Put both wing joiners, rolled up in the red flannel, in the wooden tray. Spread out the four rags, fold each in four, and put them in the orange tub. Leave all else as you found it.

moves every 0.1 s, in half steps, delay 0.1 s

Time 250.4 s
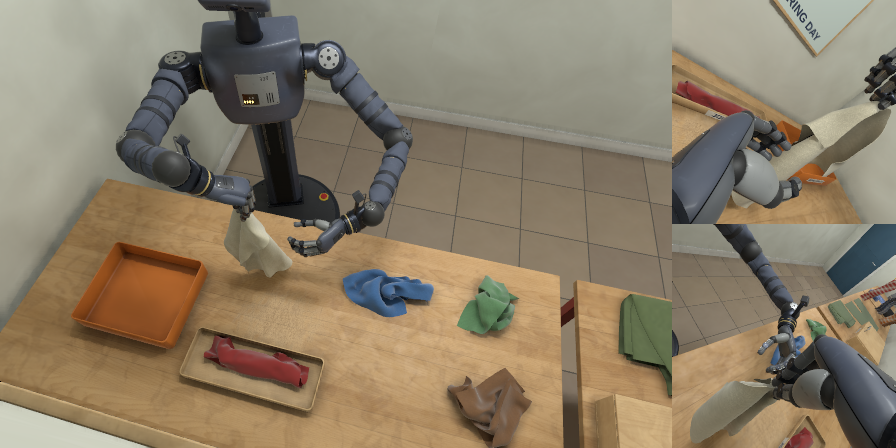C558 R438714393499600500597501524000t513541626i521553626m504547625r487547621l473549610e368703432 L468752397404512524524500597036t515479624i521427626m504428625r488427621l472425609e547754485

hold
hold
hold
L494500505500496500500t500496500i500506499m500503500r500504500l500505500
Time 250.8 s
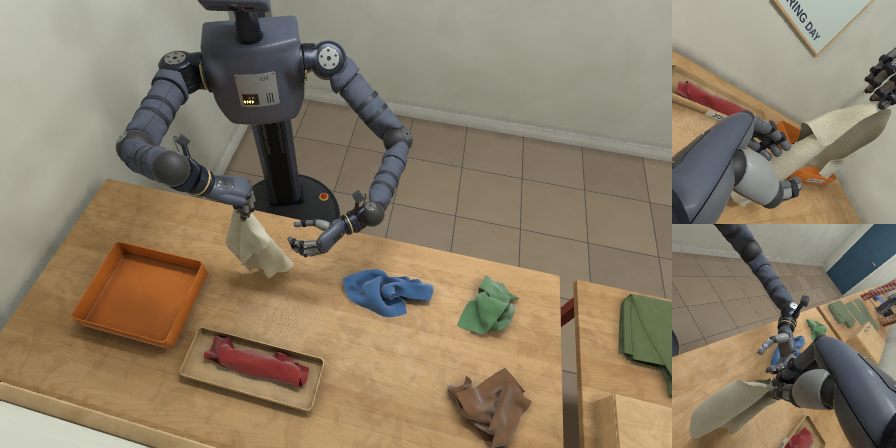C558 R438714393499600500597501524000t513541626i521553626m504547625r487547621l473549610e368703432 L468752397404512524524500597036t515479624i521427626m504428625r488427621l472425609e547754485

L489502511500492500500t500495500m500504500
L485502517500490500500t500495500i500505500m500504501r500505500l500505500e516496521
L482502522500488500500t499500500i500499500m500499500
L480502524500486500500t500496499i500502500m500501500
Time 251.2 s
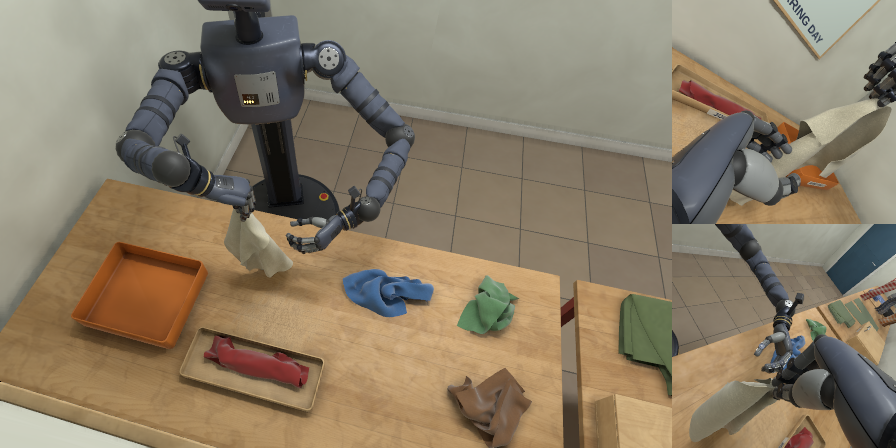C558 R438713393499600500597500524000t513541626i521553626m504547625r487547621l473549610e368703432 L466753400402512518518500598027t515474624i521433625m504431625r488432621l472431609e549754487

L478502524500484500500t500499500i500501500m500502500
L472502523500484500500t500496500i500503500m500502500
L466500521500486500500t501492498i500505499m500503499
L461500515500488500500t500501500i500499500m500501500
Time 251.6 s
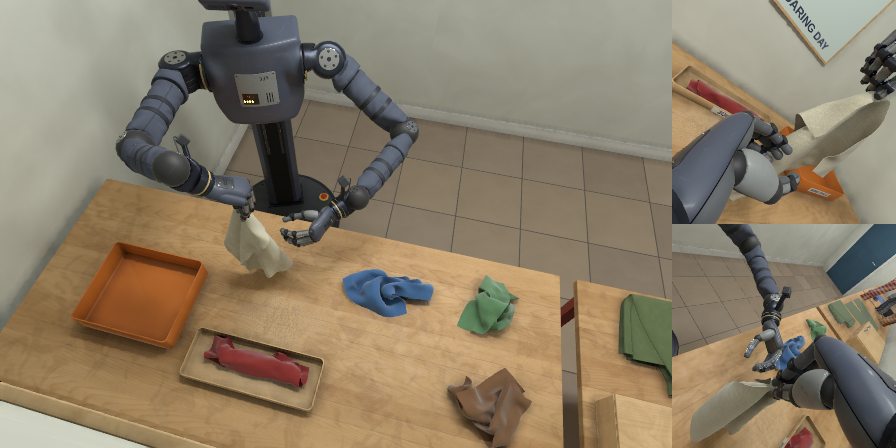C558 R438714393499600500597501524000t513541626i521553626m504547625r487547621l473549610e368703432 L460753404401512507507500600022t515471624i521435625m504433625r488433621l472431609e552753492

L457500512500490500500
L456502506
L456500502500498500500
L454500498500498500500
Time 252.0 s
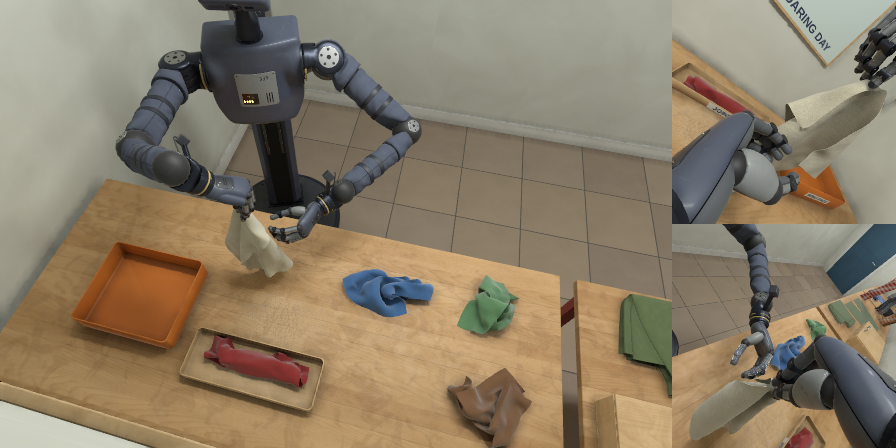C558 R438714393499600500597501524000t513541626i521553626m504547625r487547621l473549610e368703432 L451753406401512501501500600024t515472624i521434625m504433625r488433621l472431609e554748489

L456500498
L460500500
L466500499
L474500498500498500500
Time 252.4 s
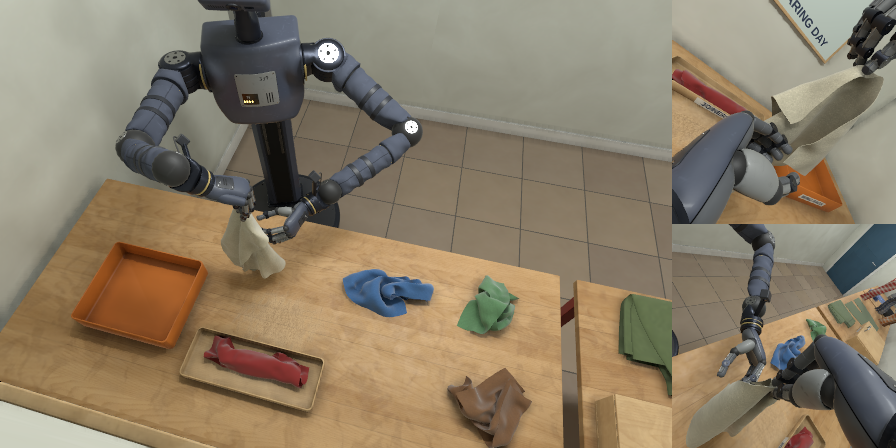C558 R438714393499600500597501524000t513541626i521553626m504547625r487547621l473549610e368703432 L442753406401512500500500600024t515473624i521433625m504433625r488433621l472431609e552739479

L482500500
L490500501
hold
hold
